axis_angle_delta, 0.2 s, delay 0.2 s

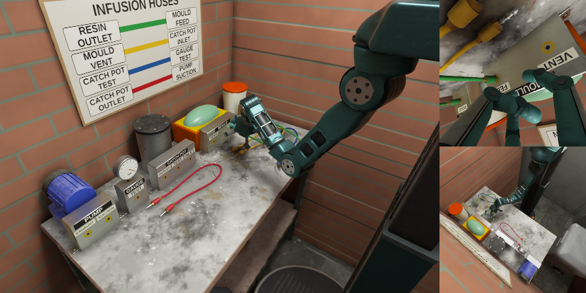R 579 -150 92, 75 -16 -64, 64 39 65, 38, tips 0 30 106, 22 13 152, -22 13 153. Base. Camera -16 649 705, 53 -63 -57, -77 -64 0

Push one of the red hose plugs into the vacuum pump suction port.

position: -1.4 10.4 -0.7; rotation: 0.04 0.04 1.00 20.8; thumb: 0.0 0.0 0.1; index: 0.0 0.0 0.0; middle: 0.0 0.0 -0.1
base: 0.0 0.0 0.0
